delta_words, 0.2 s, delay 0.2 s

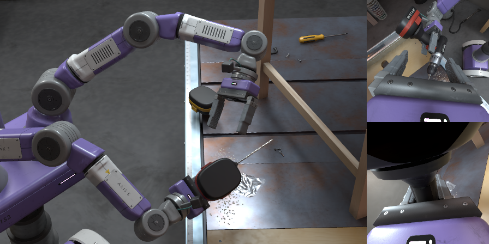R 48 1116 1095, 72 0 69, 55 60 -58, 39. L 79 1011 1177, -35 62 -70, -69 34 64, 94. Camera 2155, -2 64 76, 100 3 0

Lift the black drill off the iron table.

R left 13 up 4 near 2 tipnear 13 ccw 5 tipright 11 close 10 L left 12 up 2 near 19 tipnear 8 ccw 2 tipleft 16
